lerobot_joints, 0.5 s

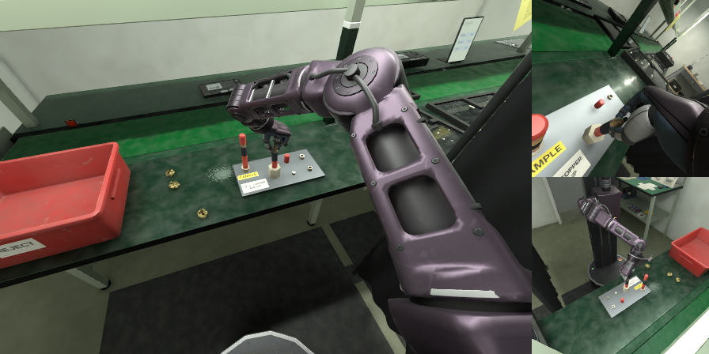R joints 110 7 -134 67 92 -80 119, 610 -120 880, 1 0 -100, 43 -90 0, 6, tips 12 26 104, 13 52 105, 6 37 53, -8 36 47, -18 35 43. Torso joints 550. Camera 123 -20 1275, 68 -10 -72, -15 -99 -1
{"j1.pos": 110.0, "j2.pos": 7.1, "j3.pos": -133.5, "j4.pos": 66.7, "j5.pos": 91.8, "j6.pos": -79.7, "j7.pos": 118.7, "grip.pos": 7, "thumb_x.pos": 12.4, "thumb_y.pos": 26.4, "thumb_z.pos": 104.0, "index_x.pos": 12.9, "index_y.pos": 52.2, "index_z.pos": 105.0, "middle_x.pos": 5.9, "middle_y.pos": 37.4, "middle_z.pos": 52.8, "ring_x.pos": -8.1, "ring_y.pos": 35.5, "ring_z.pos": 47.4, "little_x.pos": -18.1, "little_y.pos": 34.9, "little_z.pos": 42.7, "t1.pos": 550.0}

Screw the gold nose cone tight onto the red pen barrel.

{"j1.pos": 111.1, "j2.pos": 25.6, "j3.pos": -125.8, "j4.pos": 87.5, "j5.pos": 71.5, "j6.pos": -56.4, "j7.pos": 84.4, "grip.pos": 13, "thumb_x.pos": 12.1, "thumb_y.pos": 23.0, "thumb_z.pos": 104.2, "index_x.pos": 12.9, "index_y.pos": 55.7, "index_z.pos": 105.3, "middle_x.pos": 5.9, "middle_y.pos": 37.4, "middle_z.pos": 52.8, "ring_x.pos": -8.2, "ring_y.pos": 35.0, "ring_z.pos": 47.9, "little_x.pos": -17.5, "little_y.pos": 34.2, "little_z.pos": 43.2, "t1.pos": 549.5}
